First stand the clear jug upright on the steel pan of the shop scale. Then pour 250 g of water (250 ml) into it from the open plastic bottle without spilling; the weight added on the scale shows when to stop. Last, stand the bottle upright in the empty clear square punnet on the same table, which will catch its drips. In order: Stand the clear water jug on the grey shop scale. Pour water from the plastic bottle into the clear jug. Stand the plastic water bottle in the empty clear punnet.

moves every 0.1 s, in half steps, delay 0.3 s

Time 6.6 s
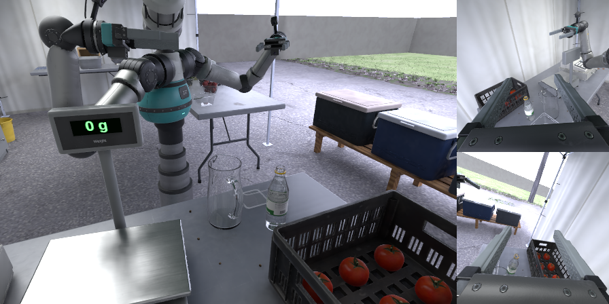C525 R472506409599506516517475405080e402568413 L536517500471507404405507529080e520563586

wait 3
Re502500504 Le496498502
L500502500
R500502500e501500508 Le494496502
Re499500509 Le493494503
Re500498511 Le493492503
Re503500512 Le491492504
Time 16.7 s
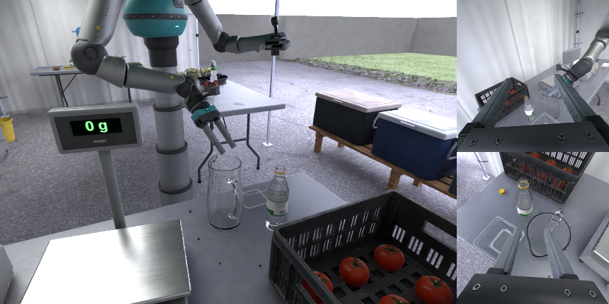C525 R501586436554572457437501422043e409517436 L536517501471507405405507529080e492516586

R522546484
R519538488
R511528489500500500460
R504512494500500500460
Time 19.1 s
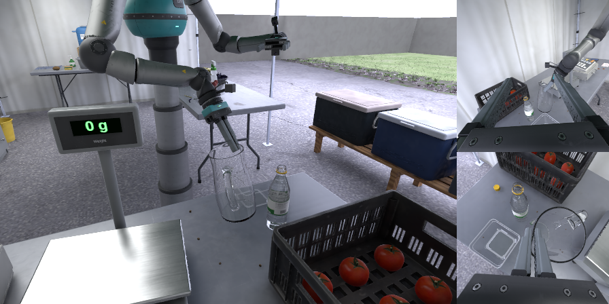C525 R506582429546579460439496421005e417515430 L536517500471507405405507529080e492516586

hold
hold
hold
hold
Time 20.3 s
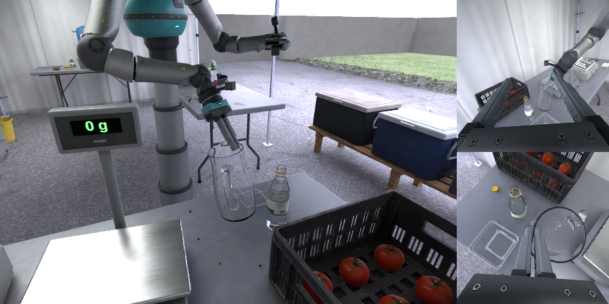C525 R506579426545580460437497422005e417514429 L536517500471507405405507529080e492516586

R481442413495524504500
R477446412497524503500
R470450411498526505500
R464456409498528505500
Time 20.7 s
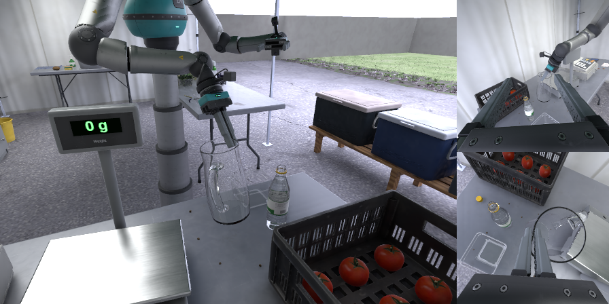C525 R502570411536582455426496433005e416509423 L536517500471507405405507529080e492516586

R457466407496528506500
R452474410496528506500e489476485
R445482410499528507500
R442486413499528507500
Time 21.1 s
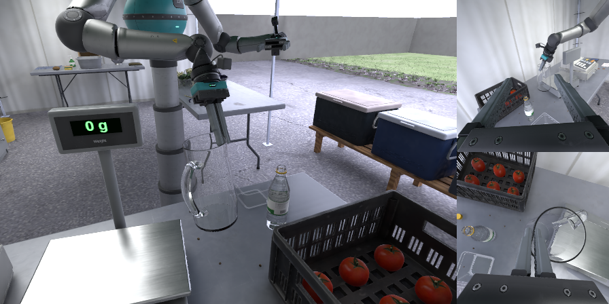C525 R496561391524584451414494449005e415501416 L536517500471507405405507529080e492516586

R438490413499528507500
R435496417499528509500
R439500421499528509500
R447506429497526508500
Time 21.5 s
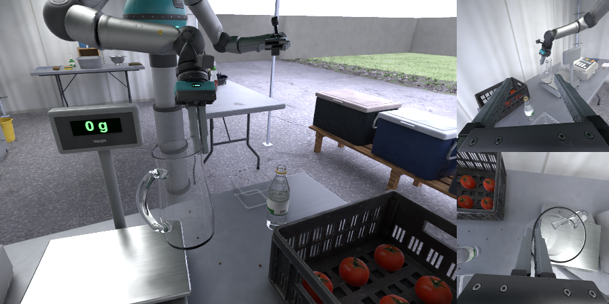C525 R484558372510585449406492468005e412495413 L536517500471507405405507529080e492516586

R467524457498516505500
R485540485
R496538502
R499524503
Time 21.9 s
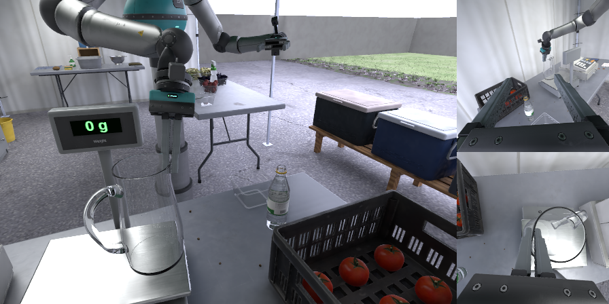C525 R471561355496586450401488487005e413492411 L536517500471507405405507529080e492516586

R501514502
R499508503
R501500502497500503500
R499498503
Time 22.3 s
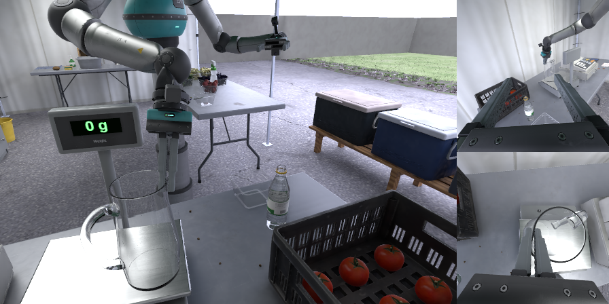C525 R470569354496586450401489488005e415496413 L536517500471507405405507529080e492516586

R498498501497500503500
R498498501
R498502501499500503537
hold
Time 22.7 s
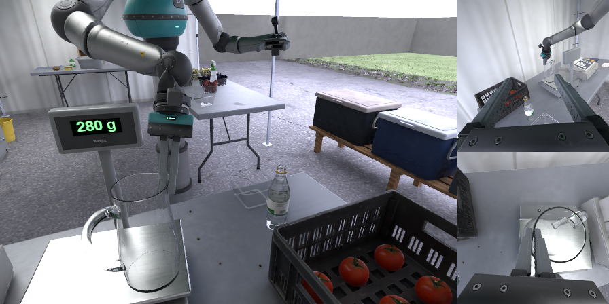C525 R470570355495586450401488488005e416497413 L536517500471507405405507529080e492516586

hold
hold
hold
hold
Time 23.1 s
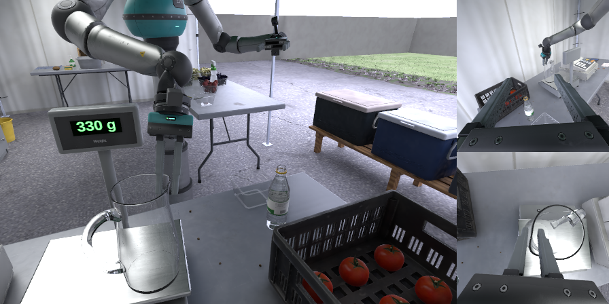C525 R470570354495586450402487488022e416497413 L536517501471507405405507529080e492516586

hold
R500492504
R501480513
R504462524
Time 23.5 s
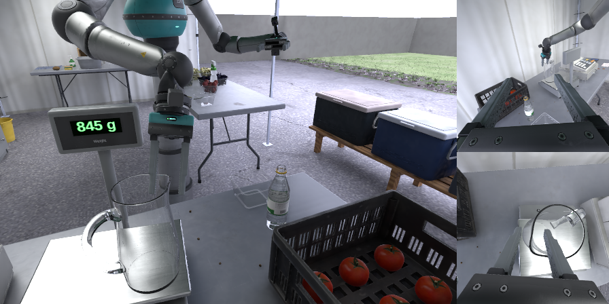C525 R470570355494586449402487488042e416497413 L536517500471507405405507529080e492516586

R509448537497498499500e478482494
R527450556493492494500e478490498
R549460571487484490500
R565480573481478486500
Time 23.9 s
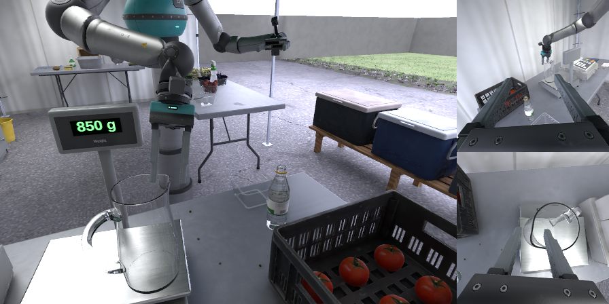C525 R471564358495586449402487488042e414495412 L536517500471507405405507529080e492516586

R572500570480474484500
R575510571480474482500
R576510573480474482505
R575514575480472482500
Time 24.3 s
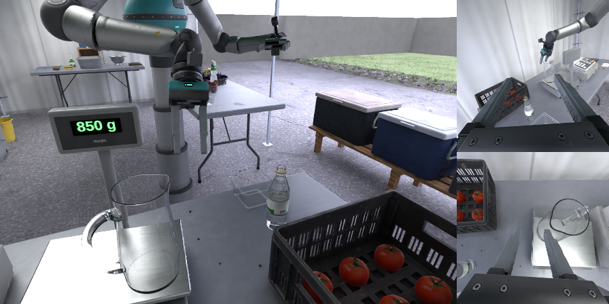C525 R482557373509579440403493476042e411495413 L536517500471507405405507529080e492516586

R573518576478472483506
R569526577478474483500
R568530580478474483509
R566534581480474482500
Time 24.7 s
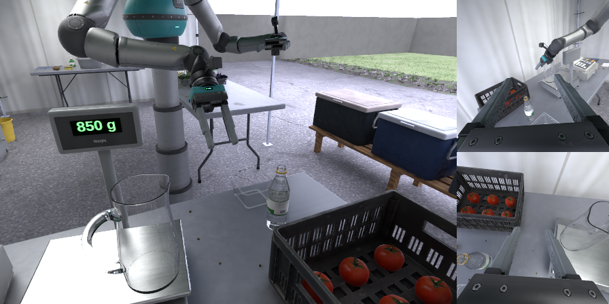C525 R499560389531567432409500458051e414504419 L536517500471507405405507529080e492516586

R562540582480474484510
R556544583480476484500
R553544582480476484508
R548538573484478487500
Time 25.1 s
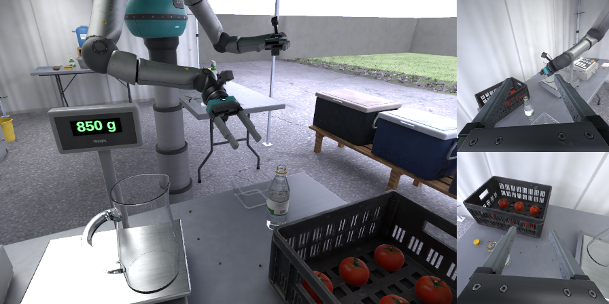C525 R514567406552550431419502441066e419515430 L536517500471507405405507529080e492516586

R540532559487482490500
R525522539491488493500
R514512524494494496500
R506506510
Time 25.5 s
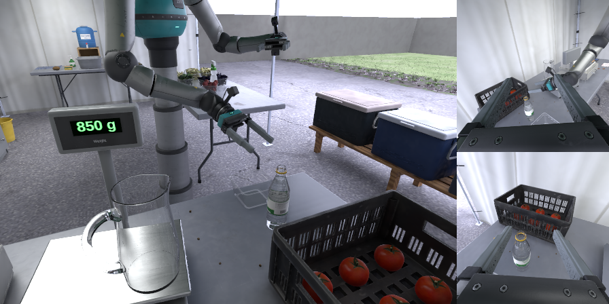C525 R525576423568535435431501428078e426523442 L536517501471507405405507529080e492516586

R503502501500498500500
hold
hold
hold
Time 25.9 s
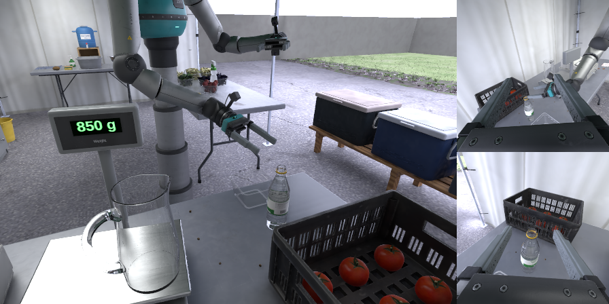C525 R528578428571531437434500425078e430525447 L536517501471507405405507529080e492516586

R498508501e499508503 L500508500e498506501
R498520501e499520503 L500520500e498520501
R500534500e501534502 L500534500e498534501
R502546499e503542503 L500546500e497542499
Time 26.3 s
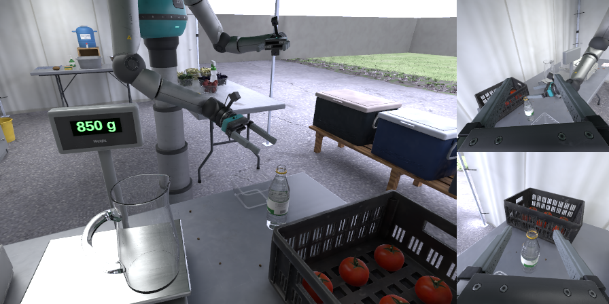C525 R528578428572531438434500425078e430525446 L536517500471507405405507529080e492516586

R500552500e506544504 L500552500e497544499
R500548500e503542503 L500548500e499542498
R500542500e501542502 L500542500e500540500
R500540500e500540500 L500540500e500540500
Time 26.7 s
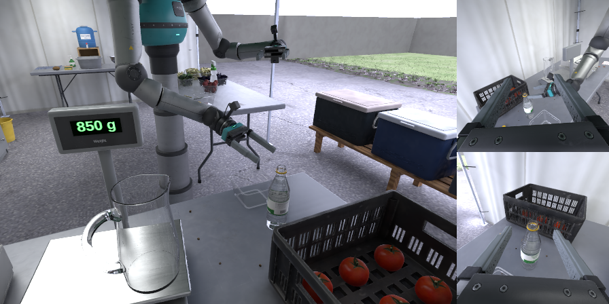C525 R528587428572531438434500425078e430531447 L536526500471507405405507529080e492522585

R500540500e500540500 L500540500e500540500
R499538498e500540500 L500538500e500540500
R500536500e499540498 L500536500e501540502
R500540500e500540500 L500540500e501540502
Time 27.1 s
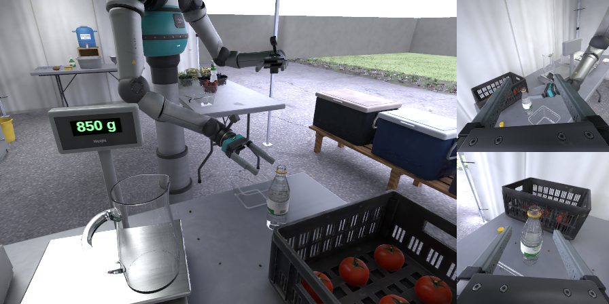C525 R528597428572531438434500425078e431541447 L536535500471507405405507529080e492532585

R500540500e500540500 L500540500e500540500
R500538500e500540500 L500538500e500540500
R500532500e497540497 L500530500e501538502
R500518500e496530495 L500518500e502530504
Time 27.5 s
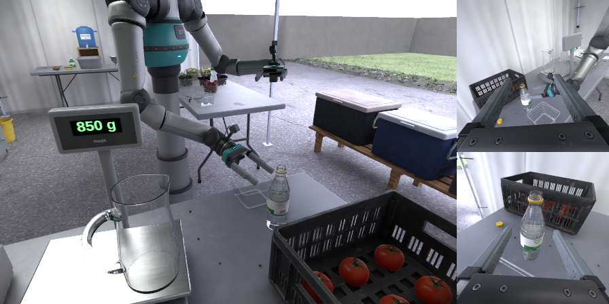C525 R528605428572531438434500425078e430549447 L536544500471507405405507529080e492540585

hold
hold
hold
R500502500
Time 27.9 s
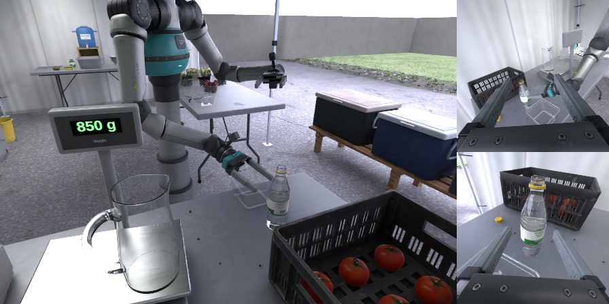C525 R528611428572531438434500425078e430557447 L536549500471507405405507529080e492548586

L500502500
R501502497 L500502500
R506506493
R516512487
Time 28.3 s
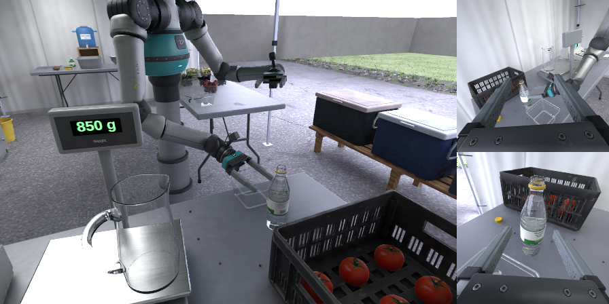C525 R528611428572531438434500425078e430557447 L536549500471507405405507529080e492548586

R529522477
R539526469
R539526464
R538524467
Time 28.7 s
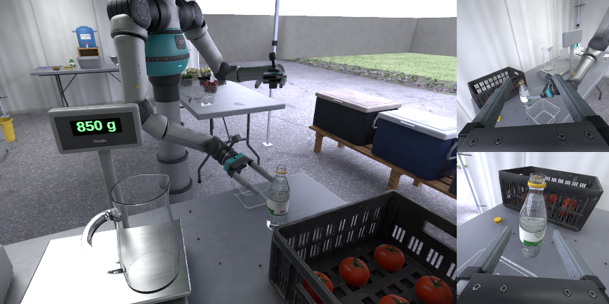C525 R530613426572531438434500425078e432557447 L536549500471507405405507529080e492548586

R537522469
R530516474
R520512481500502500500
R512508488
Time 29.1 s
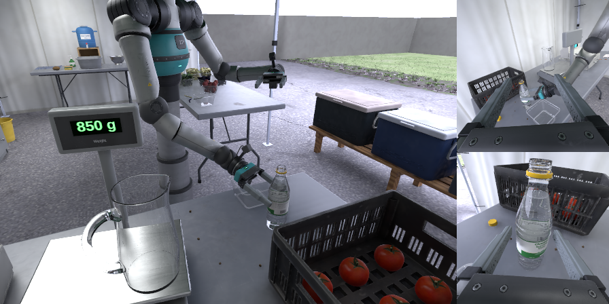C525 R539618418572531438434500425078e443557449 L536549500471507405405507529080e492548586

R504502494500500500500
hold
hold
R500500500500500500497
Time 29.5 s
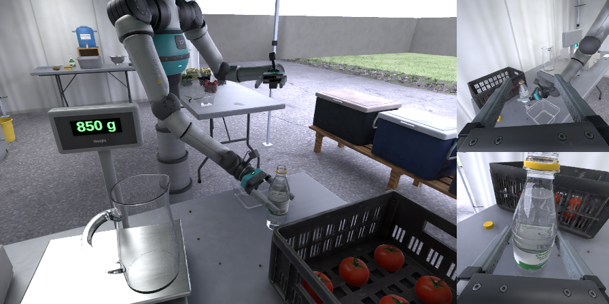C525 R543620415571531437434500425078e452555452 L536549500471507405405507529080e492548586

hold
R500500500500500500497
hold
R501500502500500500497
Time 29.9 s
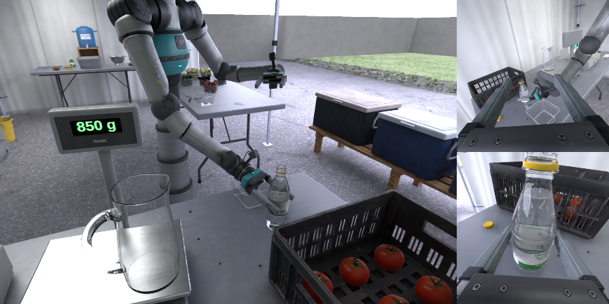C525 R543620415572531437434500425075e451555451 L536549500471507405405507529080e492548586

hold
R500500500500500500497
hold
R499500498500500500497
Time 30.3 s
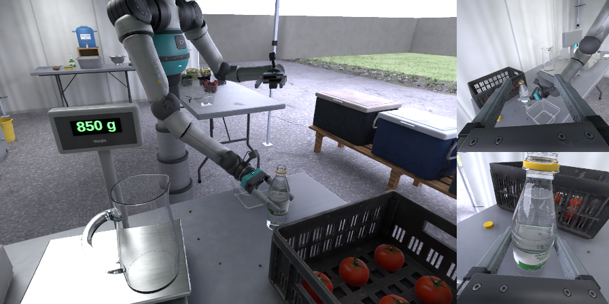C525 R543620415572531437434500425070e451555451 L536549500471507405405507529080e492548586

R500500500
R500500500500500500497
hold
R500500500500500500497
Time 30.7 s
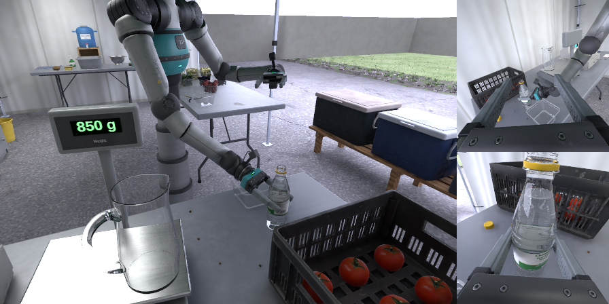C525 R543620415572531437434500425064e451555451 L536549500471507405405507529080e492548586

hold
R500500500500500500497
hold
hold
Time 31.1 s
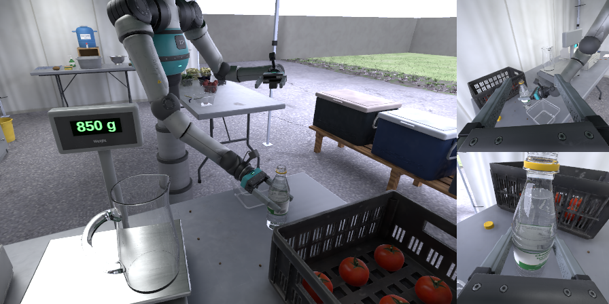C525 R543620415572531437434500425063e451555451 L536549500471507405405507529080e492548586

R500498500 L500498500
R500488500e502488499 L500488500e500488500
R500474500e502472499 L500474500e500472500
R502456499e499462498 L500460500e500462500
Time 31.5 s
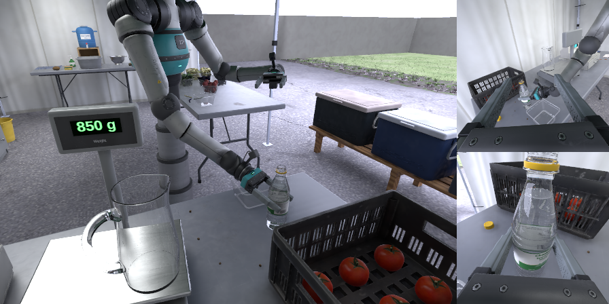C525 R543620415572531437434500425063e451555451 L536549500471507405405507529080e492548586

R500446500e488460492 L498452501e501458502
R500444500e487460490 L500448500e502456504
R500450500e493460494 L501454502e501458502
R500458500e499460498 L499460503e498460501
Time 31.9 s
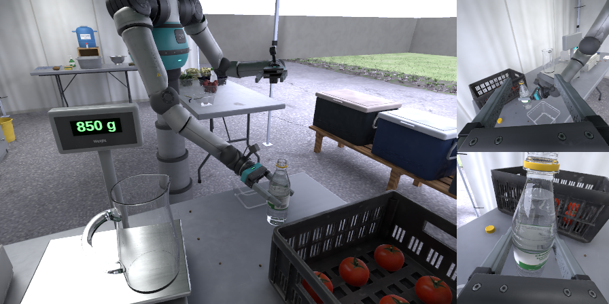C525 R543614415572531437434500425063e451550451 L536543500471507405405507529080e492543586

R500458500e500460500 L498462501e498462501
R500458500e500460500 L500462500e500460500
R500460500e501460502 L500462500e499460498
R500460500e500460500 L500460500e497460499
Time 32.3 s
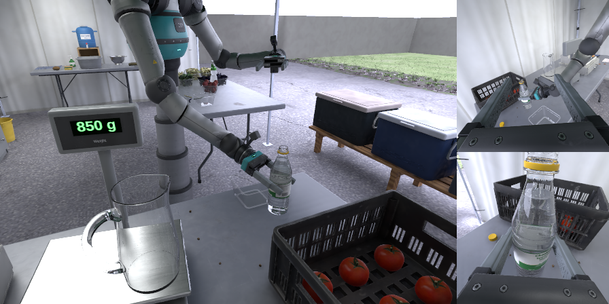C525 R543604415572531437434500425063e450541450 L536533501471507405405507529080e493534586

R501460502e500460500 L498462501e498460501
R498458501e499460498 L498462501e498460501
R498460501e503458501 L500464500e497460499
R500470500e513458510 L500472500e498462496
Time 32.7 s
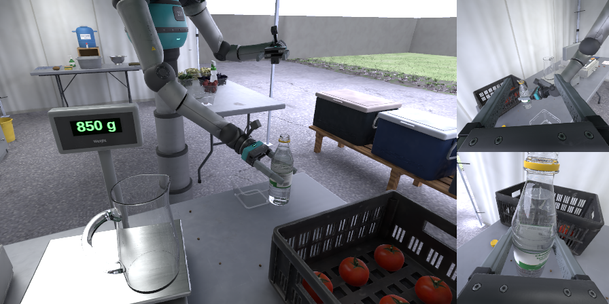C525 R543595415572531437434500425063e450532450 L536524500471507405405507529080e493525586

R501486502e513474510 L500486500e497478499
R501496502
hold
hold
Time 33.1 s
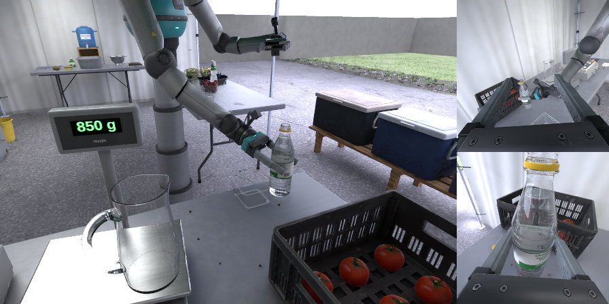C525 R543588415572531437434500425063e451523451 L536517500471507405405507529080e492517586

hold
R492496497501502502500
R484494492503506503500
R470490484507512506500
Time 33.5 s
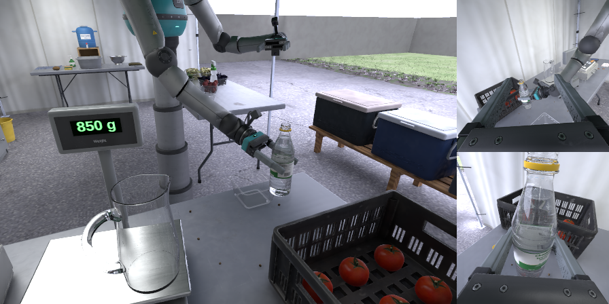C525 R543588415572531437434500425063e452522451 L536517500471507405405507529080e492516586

R456486477508518510500
R444484469512524512500
R433482465512528514500
R429480465512530514500
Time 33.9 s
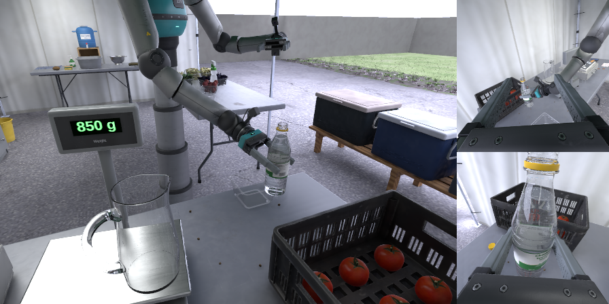C525 R538587412566536434429500429063e447523449 L536517500471507405405507529080e492516586

R428478463512530514500
R428478463514530514497
R428478463514530514500
R427480465513530516500
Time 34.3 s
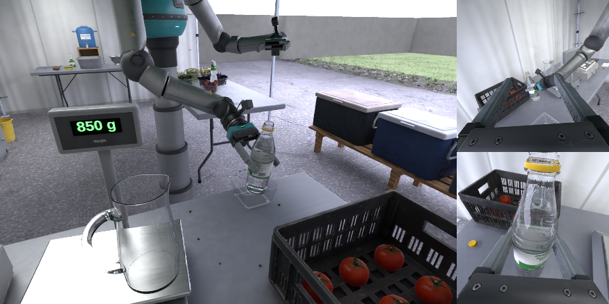C525 R523583405546549426416498446063e437523444 L536517500471507405405507529080e492516586

R426478463513532516500
R426478463512532514500
R427478465512532514500
R425478466513532516500
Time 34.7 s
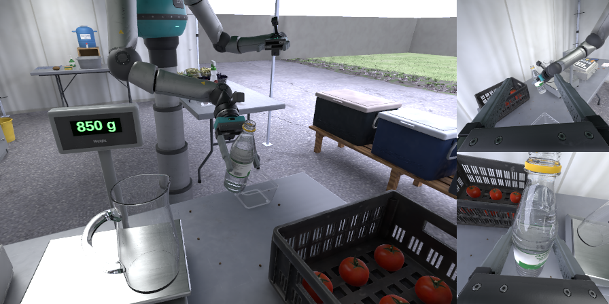C525 R507579397522562425406492466063e430522440 L536517500471507405405507529080e492516586

R427478465515530515500
R428478467514532514500
R429480471512532512500
R435482473513534510500
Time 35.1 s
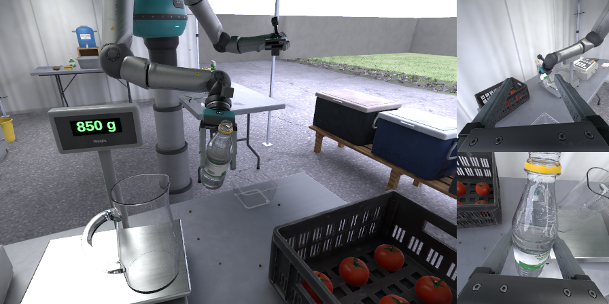C525 R491575389497571430402483487063e427520436 L536517500471507405405507529080e492516586

R441484477512534508500
R447486481510534504500
R448490485512536502500e506498498
R451490486512536502500
